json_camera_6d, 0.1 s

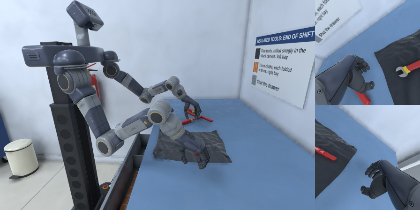R 131 209 623, 5 93 36, 99 -1 -12, 36, tips 15 21 124, 21 72 125, 4 72 125, -13 72 122, -27 75 109. L 208 72 1006, 4 97 25, -100 5 -2, 39, tips 15 -20 124, 21 -74 126, 4 -74 126, -13 -74 122, -27 -76 109. Base. Camera 1282, -4 -95 -30
{"right": {"position": [0.131, 0.209, 0.623], "rotation": [0.106, -0.368, 0.924, 0.993, -0.006, -0.116], "gripper": 0.036, "thumb": [0.015, 0.021, 0.124], "index": [0.021, 0.072, 0.125], "middle": [0.004, 0.072, 0.125], "ring": [-0.013, 0.072, 0.122], "little": [-0.027, 0.075, 0.109]}, "left": {"position": [0.208, 0.072, 1.006], "rotation": [0.027, 0.245, -0.969, -0.999, 0.049, -0.015], "gripper": 0.039, "thumb": [0.015, -0.020, 0.124], "index": [0.021, -0.074, 0.126], "middle": [0.004, -0.074, 0.126], "ring": [-0.013, -0.074, 0.122], "little": [-0.027, -0.076, 0.109]}, "base": [0.000, 0.000, 0.000]}

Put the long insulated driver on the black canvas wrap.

{"right": {"position": [0.131, 0.209, 0.623], "rotation": [0.106, -0.366, 0.925, 0.993, -0.005, -0.116], "gripper": 0.036, "thumb": [0.015, 0.022, 0.124], "index": [0.021, 0.072, 0.125], "middle": [0.004, 0.072, 0.125], "ring": [-0.013, 0.072, 0.122], "little": [-0.027, 0.074, 0.109]}, "left": {"position": [0.215, 0.056, 1.051], "rotation": [0.053, 0.244, -0.968, -0.998, 0.056, -0.040], "gripper": 0.040, "thumb": [0.015, -0.020, 0.124], "index": [0.021, -0.074, 0.126], "middle": [0.004, -0.074, 0.126], "ring": [-0.013, -0.074, 0.122], "little": [-0.028, -0.076, 0.109]}, "base": [0.000, 0.000, 0.000]}
